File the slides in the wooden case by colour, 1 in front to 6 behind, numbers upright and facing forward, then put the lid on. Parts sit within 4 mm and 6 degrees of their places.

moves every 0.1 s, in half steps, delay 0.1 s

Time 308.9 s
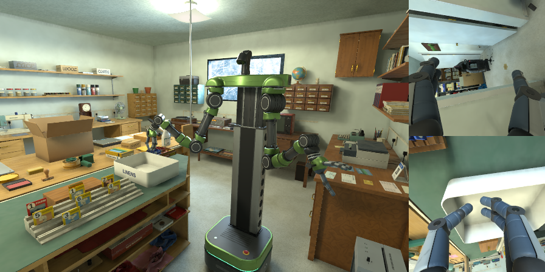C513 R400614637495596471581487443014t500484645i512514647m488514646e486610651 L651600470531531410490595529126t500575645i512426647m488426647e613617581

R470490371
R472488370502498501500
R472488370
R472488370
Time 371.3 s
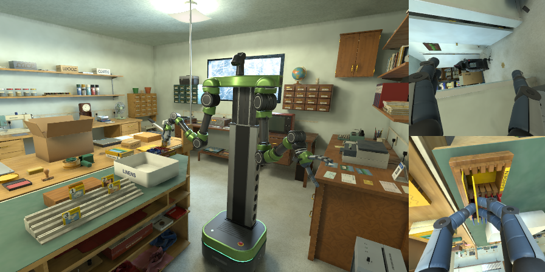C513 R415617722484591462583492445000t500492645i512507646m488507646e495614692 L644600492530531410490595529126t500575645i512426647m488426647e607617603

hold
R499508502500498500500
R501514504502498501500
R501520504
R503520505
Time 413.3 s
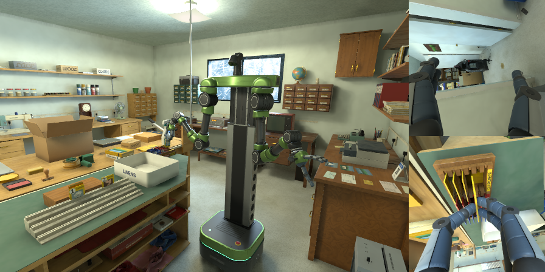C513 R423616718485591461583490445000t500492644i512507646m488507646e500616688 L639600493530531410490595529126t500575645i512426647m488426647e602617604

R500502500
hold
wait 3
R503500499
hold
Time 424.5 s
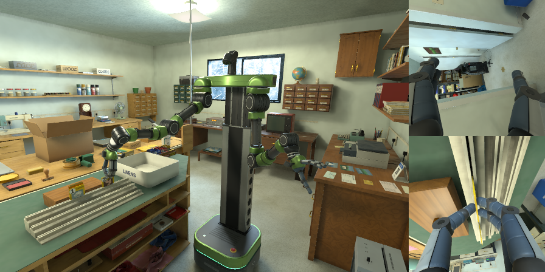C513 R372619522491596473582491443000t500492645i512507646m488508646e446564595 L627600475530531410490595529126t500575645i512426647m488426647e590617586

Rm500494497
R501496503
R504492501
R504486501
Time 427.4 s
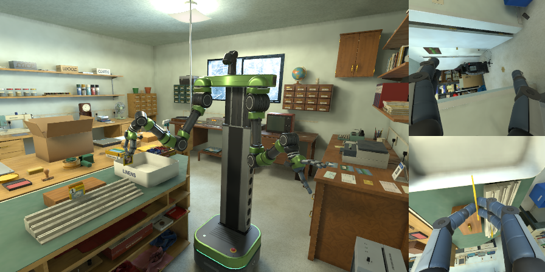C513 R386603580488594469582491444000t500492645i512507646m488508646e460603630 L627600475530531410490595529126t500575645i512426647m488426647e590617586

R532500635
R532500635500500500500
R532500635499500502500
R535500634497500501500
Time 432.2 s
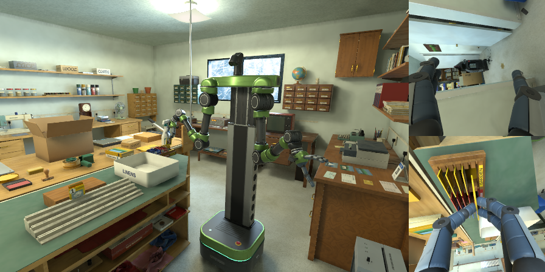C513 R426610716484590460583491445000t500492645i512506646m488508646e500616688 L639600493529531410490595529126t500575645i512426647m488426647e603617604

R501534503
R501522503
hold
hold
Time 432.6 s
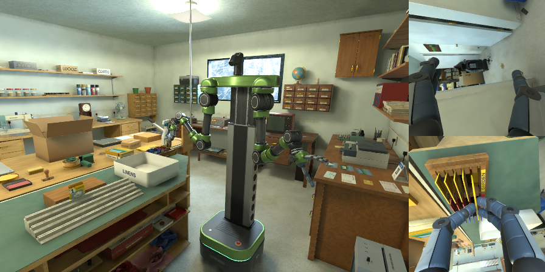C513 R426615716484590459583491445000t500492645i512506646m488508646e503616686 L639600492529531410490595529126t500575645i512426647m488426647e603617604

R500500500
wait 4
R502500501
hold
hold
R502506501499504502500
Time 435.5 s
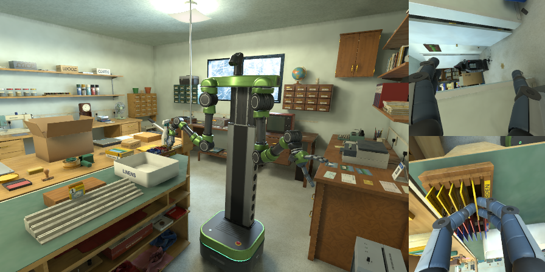C513 R425627714488595472581493442000t500492645i512506646m488508646e509617681 L639600492529531410490595529126t500575645i512426647m488426647e603617604

hold
Rt500504499i500497499m500497499
R502496501t500501500i500499500m500499500
Rt500498500i500502500m500502500
R500492500t500500499i500500499m500500499
R500478500t500499499i500501499m500501499
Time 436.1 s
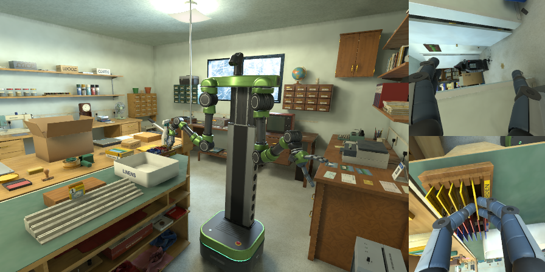C513 R425627714488595472581493442002t500490645i512508647m488509646e509617681 L639600492529531410490595529126t500575645i512426647m488426647e603617604

R498464493t500498500i500502500m500502500
R493454466t500495500i500505500m500505500
R483454431t500496500i500504500m500503500
R475464399t500497500i500504500m500503500
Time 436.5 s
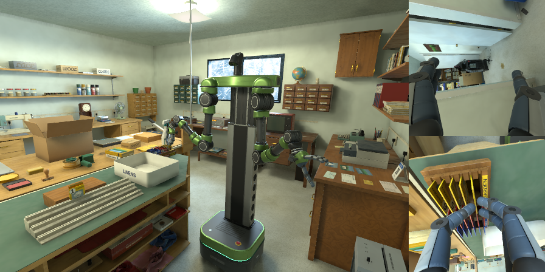C513 R424621711488595472581493442007t500487645i512511646m488512646e506617682 L639600493529531410490595529126t500575645i512426647m488426647e603617604

R471478378501500498500t500499501m500502501
R470490370t500499501i500502501
R470492370
R470492371
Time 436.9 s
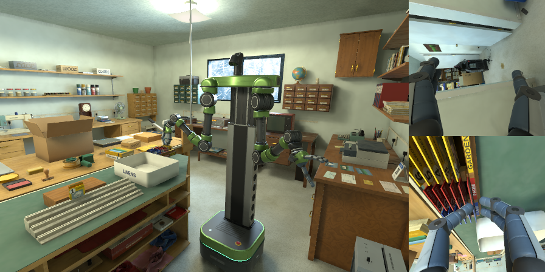C513 R420617690489596473581493442012t500485645i512514646m488514647e505617680 L639600492529531410490595529126t500575645i512426647m488426647e603617604

R470492371
R468492371
R468492369
R470492370498498499500
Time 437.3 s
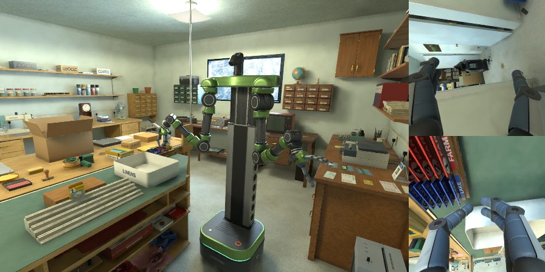C513 R414616667489596473581493442013t500485645i512514647m488514647e500616678 L639600492529531410490595529126t500575645i512426647m488426647e603617604

R470490370
R470490371
R470492371
R470492371
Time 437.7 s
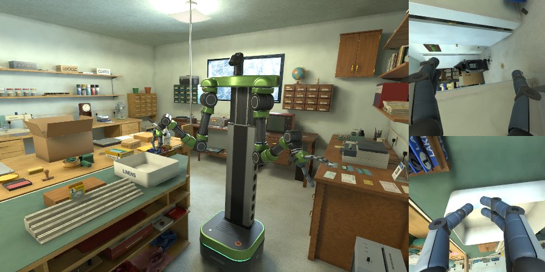C513 R409615644489596473582493443013t500485645i512514647m488514647e491614671 L639600492529531410490595529126t500575645i512426647m488426647e603617604

R470492371
R470490370
R468490369
R468490369500498500500
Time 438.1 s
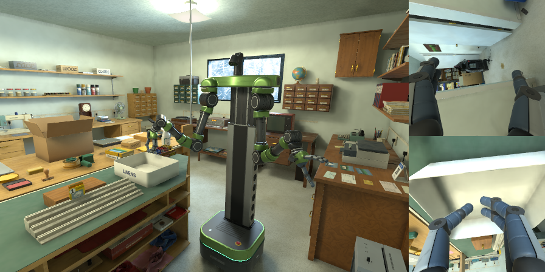C513 R404614621489596473582493443013t500485645i512514647m488514647e482610660 L639600492529531410490595529126t500575645i512426647m488426647e603617604

R470492371
R470492371
R470492371498500499500
R470490371
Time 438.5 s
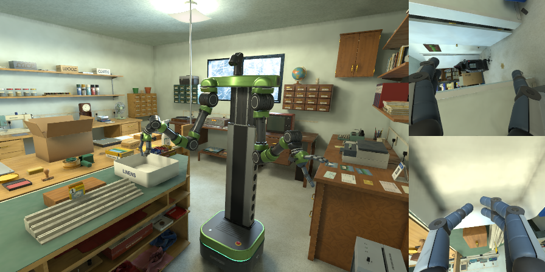C513 R398612598490596473582493443013t500485645i512514647m488514647e473603647 L639600492529531410490595529126t500575645i512426647m488426647e603617604

R470490371
R470490371
R470490371
R470490371
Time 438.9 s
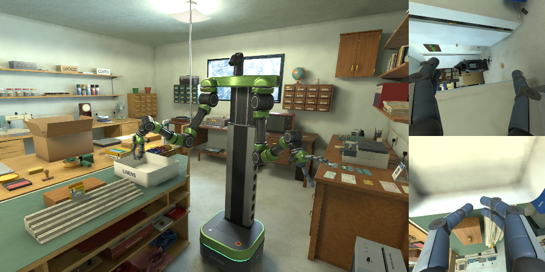C513 R393611575491596473582492443013t500485645i512514647m488514647e467592633 L639600492529531410490595529126t500575645i512426647m488426647e603617604

R470490371498498499500
R469490373
R471490380
R477492406
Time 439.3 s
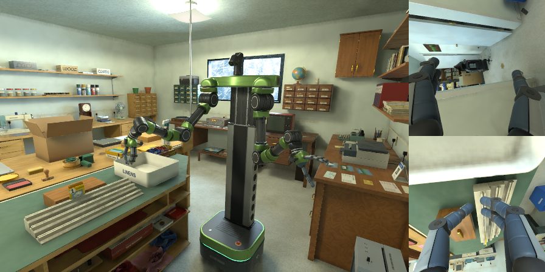C513 R388610552491596473582491444013t500485645i512514647m488514647e461575619 L639600492529531410490595529126t500575645i512426647m488426647e603617604

R484496434
R490498467
R496498488
hold
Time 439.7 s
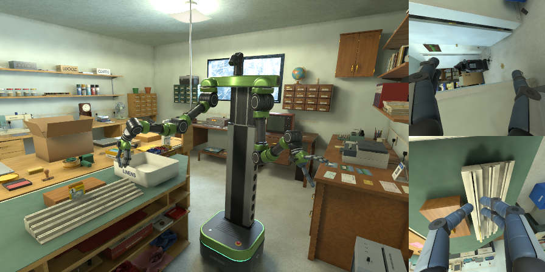C513 R385609540491596473582491444013t500485645i512514647m488514647e458564613 L639600492529531410490595529126t500575645i512426647m488426647e603617604

hold
hold
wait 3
R503498505
hold
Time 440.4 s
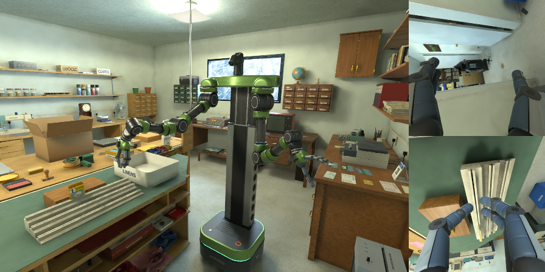C513 R385609540491596472582491444013t500485645i512514647m488514647e458564613 L639600492529531410490595529126t500575645i512426647m488426647e603617604

hold
hold
hold
B505500500
B513501500
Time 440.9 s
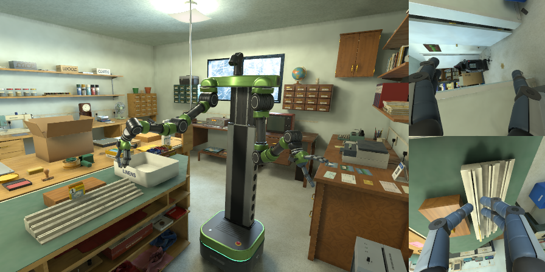C513 R385609540491596472582491444013t500485645i512514647m488514647e458564613 L639600492529531409490595529126t500575645i512426647m488426647e602617603

B524501500
B533501500
B541501500
B547502500
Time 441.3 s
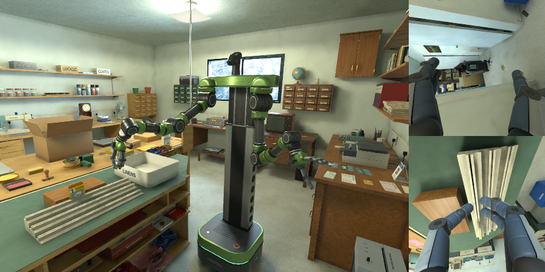C513 R377609530491596472582491444013t500485645i512514647m488514647e451564602 L632600482529531409490595529126t500575645i512426647m488426647e595617593

R499498502 B551502500
B554502500
B554502500
B554502500
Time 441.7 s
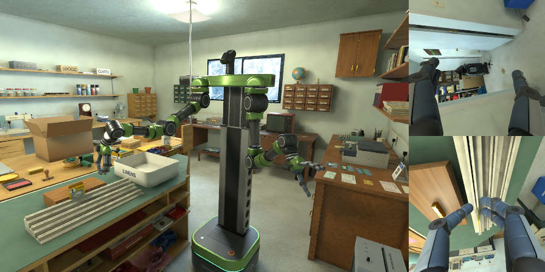C513 R365609511491596472582491444013t500485645i512514647m488514647e438564584 L619600463529531410490595529126t500575645i512426647m488426647e582617575

B551502500
B547502500
B540502500
B533501500
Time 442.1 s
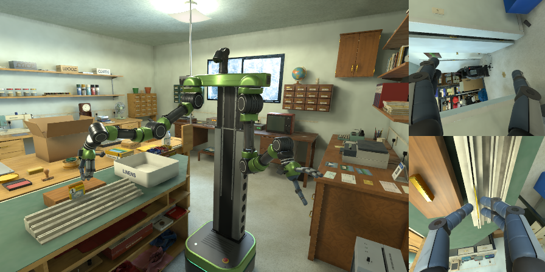C513 R353610494491596472582491444013t500485645i512514647m488514647e427564568 L607600447529531410491595530126t500575645i512426647m488426647e571617559

B524501500
B515500500
hold
hold
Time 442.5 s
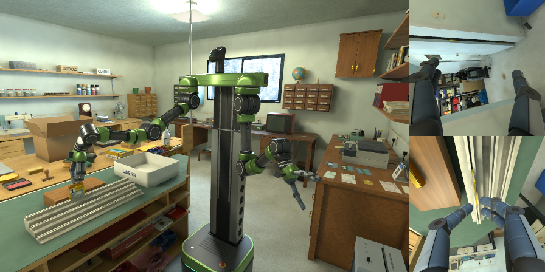C513 R349610489491596472582491444013t500485645i512514647m488514647e423565562 L603600441529531410490595530126t500575645i512426647m488426647e567617553

hold
hold
hold
hold
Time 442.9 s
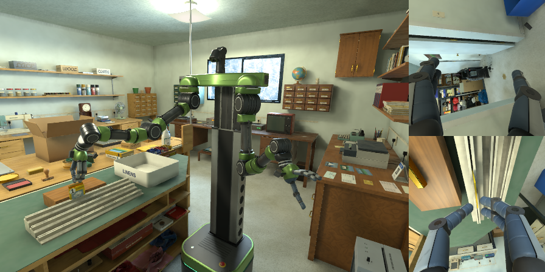C513 R349609489491596472582491444013t500485645i512514647m488514647e423564562 L604600441529531410490595529126t500575645i512426647m488426647e567617553

hold
hold
hold
hold
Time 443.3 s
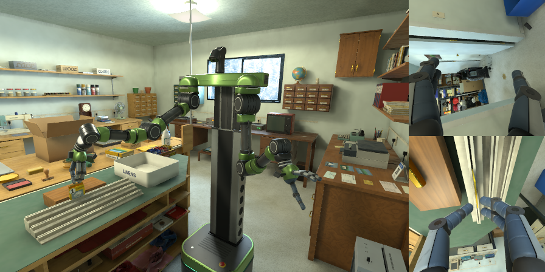C513 R349609489491596472582491444013t500485645i512514647m488514647e423564562 L604600441529531410490595529126t500575645i512426647m488426647e567617553

hold
hold
R503512503
R505526504
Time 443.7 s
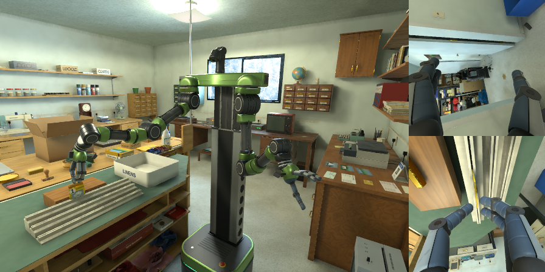C513 R349610489491596472582491444013t500485645i512514647m488514647e423564562 L604600441529531410490595529126t500575645i512426647m488426647e567617553

R505540504
R504542501t500504500i500495500m500496500
R503536503t500505500i500494500m500495500
R501526503500502500500t500505500m500495500
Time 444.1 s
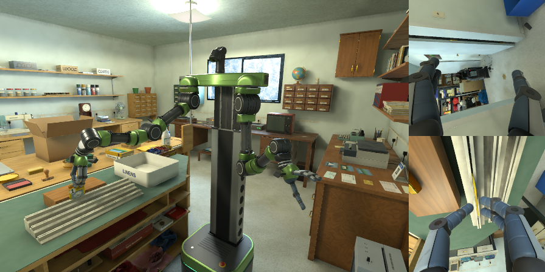C513 R350617489491596472582491444007t500487646i512511647m488512647e423566563 L604600441529531410490595529126t500575645i512426647m488426647e567617553

Rt500505500i500494500m500495500
R501504503t500505500i500494500m500495500
Rt500505500m500495500
Rt500503498i500497498m500497498
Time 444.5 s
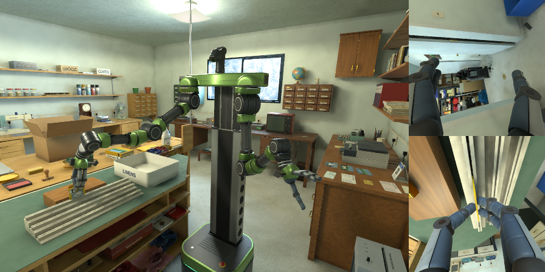C513 R350618489491596472582491443000t500491646i512507648m488508647e423565562 L604600441529531410490595529126t500575645i512426647m488426647e567617553

Rt500507496i500494496m500495497
Rt500509494i500492495m500493496
Ri500493496
Rt500509496i500492497m500493497
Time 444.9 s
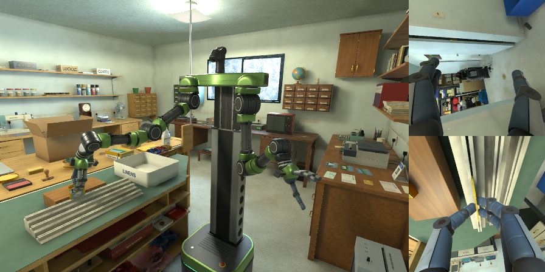C513 R350619489491596472582491443000t500492645i512507646m488508646e423565562 L604600441529531410490595529126t500575645i512426647m488426647e567617553

hold
hold
R501494503
R501492503
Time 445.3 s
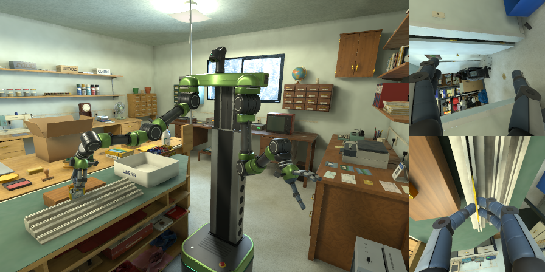C513 R350619489491596472582491443000t500492645i512507647m488507646e423565562 L604600441529531410490595529126t500575645i512426647m488426647e567617553

R501486503
R501484504
R501480504
R501476504
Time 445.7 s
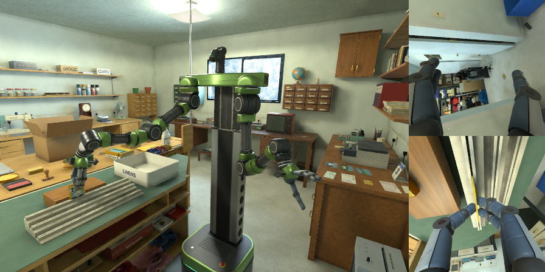C513 R350616489491596472582491443000t500492645i512507647m488507646e423565562 L604600441529531410490595529126t500575645i512426647m488426647e567617553

R501472503
R501470503
R501478503
hold
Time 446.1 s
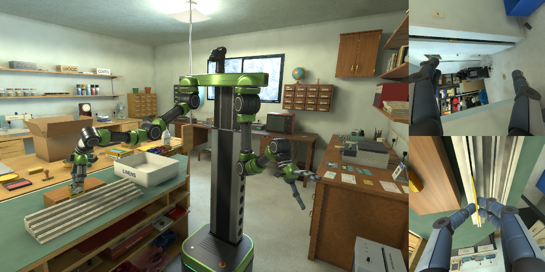C513 R350612489491596472582491443000t500492645i512507647m488508646e423565562 L604600441529531410490595529126t500575645i512426647m488426647e567617553

hold
hold
R501486503
R501474503
R501460503
